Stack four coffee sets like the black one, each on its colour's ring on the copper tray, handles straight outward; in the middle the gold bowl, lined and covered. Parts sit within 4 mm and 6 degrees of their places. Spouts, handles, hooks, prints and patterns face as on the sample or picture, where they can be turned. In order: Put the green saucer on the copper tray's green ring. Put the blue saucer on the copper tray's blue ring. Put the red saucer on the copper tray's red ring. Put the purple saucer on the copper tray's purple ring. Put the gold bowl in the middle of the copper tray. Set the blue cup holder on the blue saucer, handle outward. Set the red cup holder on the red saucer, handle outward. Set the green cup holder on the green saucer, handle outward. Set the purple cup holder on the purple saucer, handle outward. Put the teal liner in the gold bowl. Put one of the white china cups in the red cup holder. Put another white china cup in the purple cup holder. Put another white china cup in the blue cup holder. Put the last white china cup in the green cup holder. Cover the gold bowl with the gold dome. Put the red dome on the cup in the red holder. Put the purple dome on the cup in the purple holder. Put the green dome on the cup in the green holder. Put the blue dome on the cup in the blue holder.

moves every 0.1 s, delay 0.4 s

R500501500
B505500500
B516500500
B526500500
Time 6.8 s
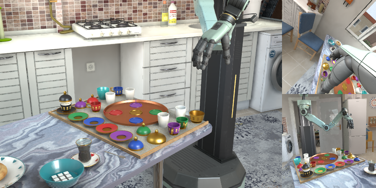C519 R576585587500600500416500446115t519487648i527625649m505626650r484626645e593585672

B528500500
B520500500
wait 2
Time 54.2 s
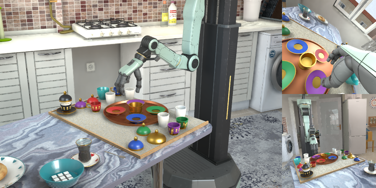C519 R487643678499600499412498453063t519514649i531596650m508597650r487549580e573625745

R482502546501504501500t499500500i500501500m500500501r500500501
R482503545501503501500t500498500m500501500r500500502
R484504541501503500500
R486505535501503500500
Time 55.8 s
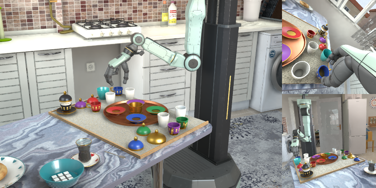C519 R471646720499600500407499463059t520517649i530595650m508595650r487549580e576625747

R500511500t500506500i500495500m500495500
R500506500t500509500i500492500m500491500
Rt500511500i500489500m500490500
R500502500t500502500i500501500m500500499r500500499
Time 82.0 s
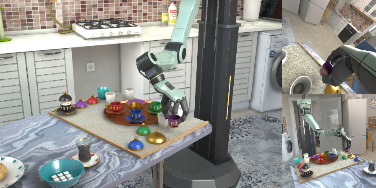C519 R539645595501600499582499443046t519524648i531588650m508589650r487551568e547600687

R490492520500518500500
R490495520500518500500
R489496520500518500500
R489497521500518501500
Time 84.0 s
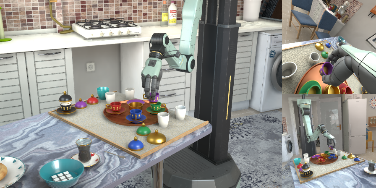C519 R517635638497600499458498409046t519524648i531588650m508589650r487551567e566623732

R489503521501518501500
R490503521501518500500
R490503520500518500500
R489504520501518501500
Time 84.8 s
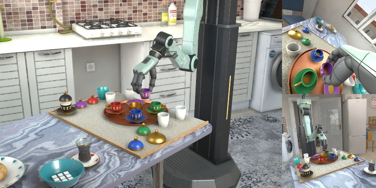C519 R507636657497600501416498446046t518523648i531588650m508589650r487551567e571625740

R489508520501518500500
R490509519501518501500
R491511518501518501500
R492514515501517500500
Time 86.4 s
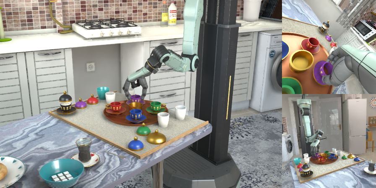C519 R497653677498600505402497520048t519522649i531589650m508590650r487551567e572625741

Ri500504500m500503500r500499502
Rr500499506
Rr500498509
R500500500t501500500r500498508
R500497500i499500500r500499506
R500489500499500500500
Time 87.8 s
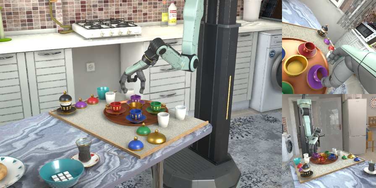C519 R490643681499600503401499512068t519512649i531600650m508600650r487549579e570625741

R457501528499487501500
R459502527499487501500
R462504525500487501500
R470505520500487501500
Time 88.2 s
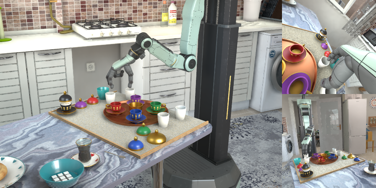C519 R472641693499600501400499492073t519510649i531603650m508602650r487549579e566624741

R481507513500489501500
R491507506500493501500
R497504502
hold
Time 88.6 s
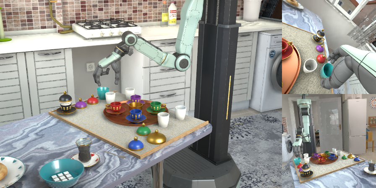C519 R455642705499600500404499472073t519510649i531603650m508602650r487549579e556623741

R500501500
hold
R500506500
R501514499
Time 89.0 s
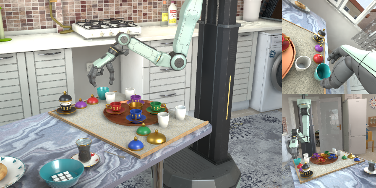C519 R451643707499600499407498463073t519510649i531603650m508602650r487549579e554623742

R501519499
R500519499
R500515500t500505500i500497500m500496500
R500509500t500508500i500493500m500493500
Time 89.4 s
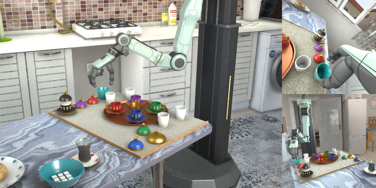C519 R451646707498600499407498464073t519510649i531603650m508602650r487549579e555623742

R500504500t500511500i500490500m500490500
R500502500t500505500i500495500m500495500
Rt500499500i499500500m500499500
Rt500504500i500499500m500499499r500500499
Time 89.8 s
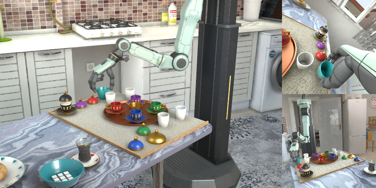C519 R451652707498600499407498464067t519513649i531600650m508599650r487549579e557623743

R500501500t501509500i500497500m500497499r500500496
R500499500t501511499i500496500m500495499
R500494500r500500496
R500488500t500510499i499494500m500494499r500500497
R500485500i499494499m500493499r500500497
R500487500r500501497
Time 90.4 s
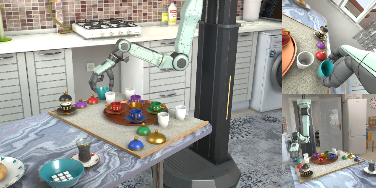C519 R451652707498600499407498464061t520516649i531596650m508596650r487549577e557623743

R500491500
R500496500t500511499m500494499r500501497
hold
Rr500501497
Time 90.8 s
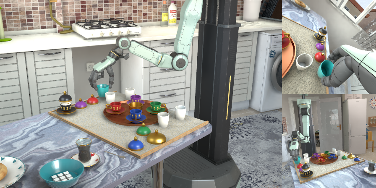C519 R451647707498600499407498464060t520517649i531596650m508596650r487549573e556623742

hold
R500496499500499499500
R501487498500498499500r500501499
R506479493500497500500
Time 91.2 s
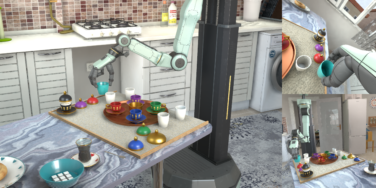C519 R451645707498600499407498464060t519517649i531596650m508595650r487550570e555623742

R515475483500496500500
R524478472500495500500
R530486465500495500500
R533493461500495500500
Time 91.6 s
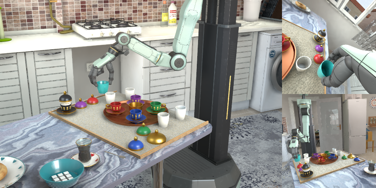C519 R451641706499600499408499462060t519517649i531596650m508595650r487551568e553622741

R535498459500495499500
R535501459500495499500
R534503459500495500500
R535504459499495500500
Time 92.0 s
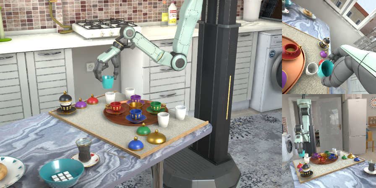C519 R463632693498600500411498455060t519517649i531596650m508595650r487551568e556623739

R535505460499496499500
R533505461499496499500
R531507462500495499500
R527508468500495499500
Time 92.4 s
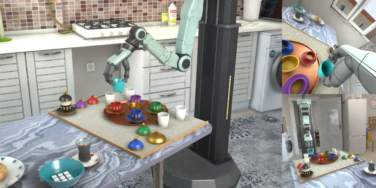C519 R478632675498600500414498449060t519517649i531596650m508595650r487551568e562624737

R520509476499496500500
R512515486499497500500
R505524495
R501527500
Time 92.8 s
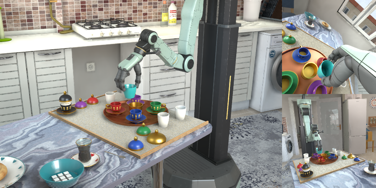C519 R493635658499600500418499443060t519517649i531596650m508595650r487551568e564624734

R500522501
R500515500t500505500i500498500m500497500
R500510500t500501500i500499500m500499500
Rt500499500i500501500m500501500
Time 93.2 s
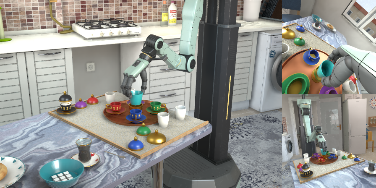C519 R497643653499600500420499441060t519517649i531596650m508595650r487551568e567624736

R500502501
Rt500499500i500502500m500501500
Rm500501500
Rt500495500i500505500m500506500r500500501
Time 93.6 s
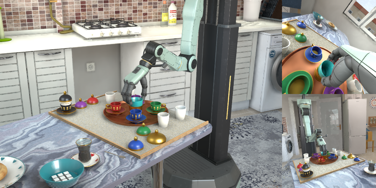C519 R497648653499600500420499440061t519515649i531596650m508596650r487551568e568624738

Rr500498505
Rr500499506
Rm500501500r500499506
R500500499r500499507
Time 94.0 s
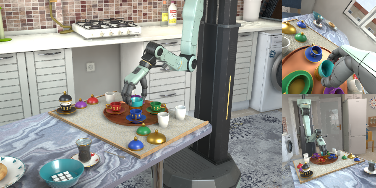C519 R497648653499600499420499441065t519514649i531599650m508598650r487551568e569624738

R500498499
R500492500r500499504
R499486501
R493485506r500500501
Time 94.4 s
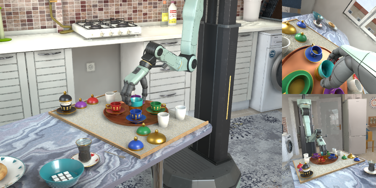C519 R497648653499600499420499441073t519510649i531602650m508602650r487550575e569624738

R485488515i500499500
R477493524t500503500i500496500m500496500
R470497530t500504500i500495500m500495500
R466499533i500495500m500495500
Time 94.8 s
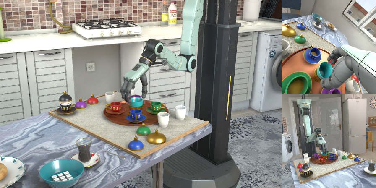C519 R496643654499600499420498441073t519510649i531602650m508602650r487549579e567624736

R466501533t500504500i500495500m500495500
R467502533t500504500i500497500
R467502533
R469503532i500499500m500498499
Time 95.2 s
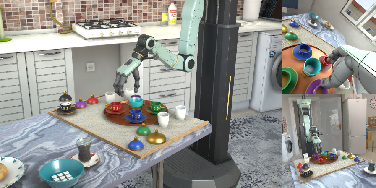C519 R484640666499600499420499440065t519513649i531597650m508598650r487549579e564624738

R472505528t500505499i500496500m500496499r500500498
R479506521t500499500i500500501m500500499r500500501
R488508512t500501500i500501500m500501500
R494507506t500499500i500502500
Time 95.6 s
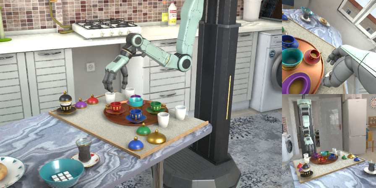C519 R469641681499600499420499440059t519517649i531594650m508594650r487549579e559623739

hold
hold
hold
hold
